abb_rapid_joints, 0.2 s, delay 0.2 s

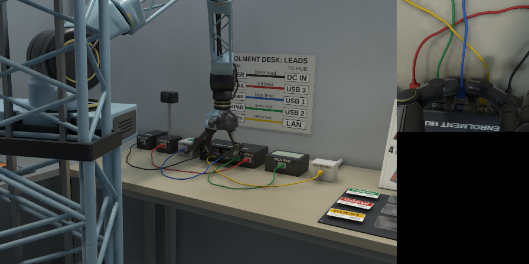R joints 39 50 22 103 -33 33 -69, 673 -249 35, 0 -1 -100, 29 96 -1, 8, tips 0 -18 158, 30 125 157, 0 13 161, -30 121 160. Torso joints 548. Camera -802 -481 419, 96 21 -19, 21 -98 2
MoveAbsJ [38.7,50.0,22.2,103.3,-32.7,32.9,-69.0], vmax, fine, tool0;
g_MoveTo 7.7;
Set_thumb [0.0,-18.3,158.4];
Set_index [30.3,124.6,157.1];
Set_middle [0.0,12.7,161.4];
Set_ring [-30.3,121.3,159.8];
Set_torso [547.8];

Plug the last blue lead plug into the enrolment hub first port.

MoveAbsJ [38.6,50.5,22.3,101.8,-32.3,33.7,-69.6], vmax, fine, tool0;
g_MoveTo 0.0;
Set_thumb [0.0,0.9,146.4];
Set_index [30.3,125.1,156.7];
Set_middle [0.0,-17.5,139.2];
Set_ring [-30.3,122.0,159.5];
